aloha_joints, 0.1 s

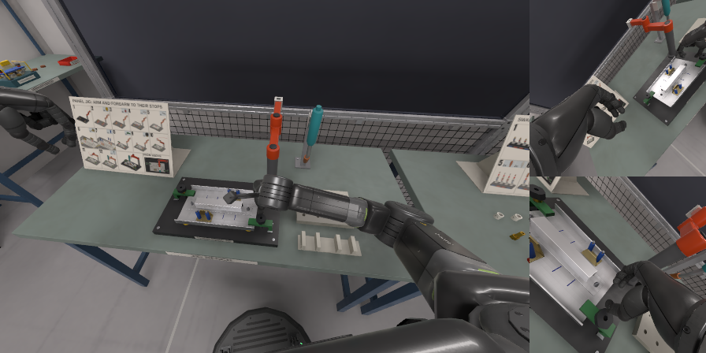R joints 48 28 -67 115 21 -92 71, 434 -52 85, 0 4 -100, 100 0 0, 37, tips 21 25 123, 24 76 125, 6 76 125, -10 40 66, -22 39 60. L joints 70 64 -31 97 90 -94 -6, 452 359 370, 0 0 -100, -82 57 0, 12, tips 15 -33 125, 24 -60 126, 6 -61 125, -10 -40 66, -22 -39 60. Torso joints 374. Base. Head -9 47. Camera 72 -8 616, 67 -11 -73, -15 -99 0
[1.222, 1.118, -0.543, 1.701, 1.566, -1.646, -0.109, 0.13, 0.015, -0.033, 0.125, 0.024, -0.060, 0.126, 0.006, -0.061, 0.125, -0.010, -0.040, 0.066, -0.022, -0.039, 0.060, 0.843, 0.483, -1.172, 2.015, 0.368, -1.603, 1.246, 0.38, 0.021, 0.025, 0.123, 0.024, 0.076, 0.125, 0.006, 0.076, 0.125, -0.010, 0.040, 0.066, -0.022, 0.039, 0.060, 0.374, 0.000, 0.000, 0.000, -0.155, 0.819]

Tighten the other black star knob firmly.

[1.218, 1.123, -0.541, 1.704, 1.568, -1.644, -0.110, 0.13, 0.015, -0.033, 0.125, 0.024, -0.060, 0.126, 0.006, -0.061, 0.125, -0.010, -0.040, 0.066, -0.021, -0.039, 0.059, 0.829, 0.523, -1.188, 2.074, 0.364, -1.610, 1.267, 0.42, 0.011, 0.021, 0.124, 0.024, 0.077, 0.125, 0.007, 0.076, 0.125, -0.010, 0.040, 0.065, -0.021, 0.039, 0.060, 0.375, 0.000, 0.000, 0.000, -0.155, 0.819]
